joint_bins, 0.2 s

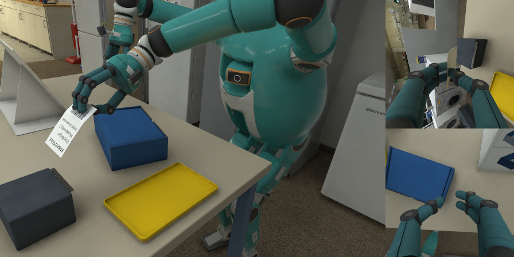R joints 108 69 -66 109 -87 83 -43, 527 -145 193, 24 15 -96, 33 -94 -7, 22, tips 0 -20 145, 12 19 147, -12 19 147. L joints 130 59 -109 104 -135 70 -75, 687 189 218, 83 24 -51, -49 -12 -86, 0, tips 0 4 144, 12 -9 146, -12 -9 146. Torso joints 416. Base. Camera 767 733 443, -48 -76 -45, -86 50 7

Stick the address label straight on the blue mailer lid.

128 129 128 128 128 128 128 45 128 128 128 128 128 128 128 128 128 130 122 132 145 125 138 137 0 128 128 128 128 128 128 128 128 128 128 128 128 128
